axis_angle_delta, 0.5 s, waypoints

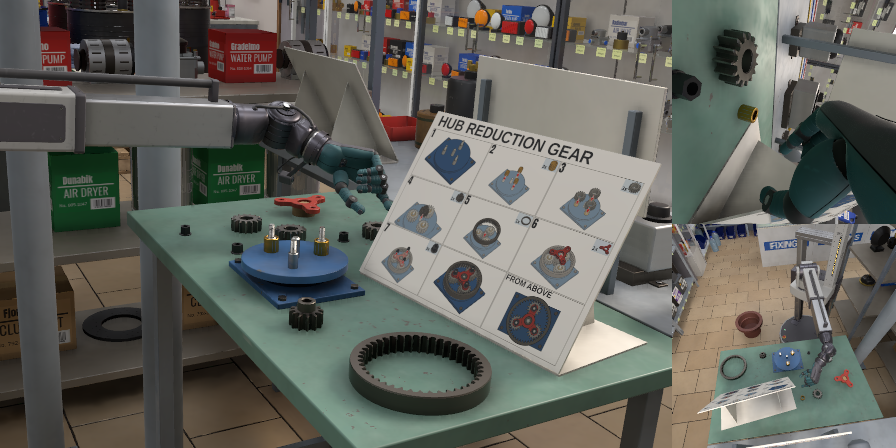R 805 373 91, 53 -66 -53, 78 63 0, 21, tips 15 19 122, 16 76 123, 7 33 82, -8 30 73, -18 32 66. Base. Camera 982 -986 480, -17 94 -30, 98 19 5

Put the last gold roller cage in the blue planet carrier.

position: 5.8 4.2 -3.7; rotation: 0.12 0.14 0.98 8.5; gripper: 2.2; thumb: 0.0 0.0 0.0; index: 0.0 0.0 0.0; middle: -0.1 0.3 0.4; ring: 0.0 0.1 0.5; little: 0.0 0.1 0.3
base: 0.0 0.0 0.0
